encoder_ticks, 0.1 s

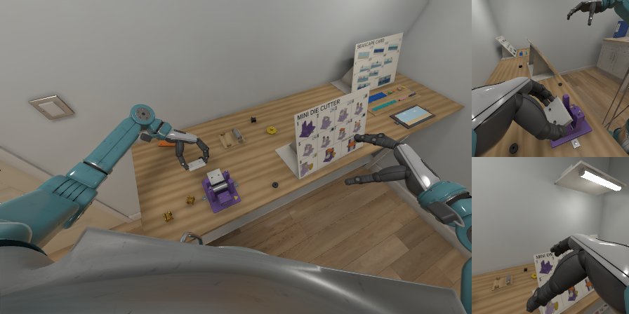R joints -20 24 24 144 56 -56 29, 368 -245 1210, 41 65 -64, 91 -22 35, 96, tips 15 -12 123, 21 106 124, 4 106 125. L joints 29 35 -24 80 89 -85 -29, 402 202 1043, -48 -33 -81, -58 81 1, 53, tips 15 -11 124, 24 -79 125, 7 -79 125. Torso joints 506. Base. Camera 92 11 1552, 57 9 -82, 15 -99 0
1823,2320,2320,3683,2687,1417,2383,96,15,-12,123,21,106,124,4,106,125,2374,2446,1775,2955,3063,1080,1716,53,15,-11,124,24,-79,125,7,-79,125,506,0,0,2048

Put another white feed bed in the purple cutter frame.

1823,2320,2321,3684,2687,1417,2383,96,15,-12,123,21,106,124,4,106,125,2303,2450,1754,3127,3000,1151,1810,38,16,-32,122,23,-68,124,6,-69,123,506,0,0,2048
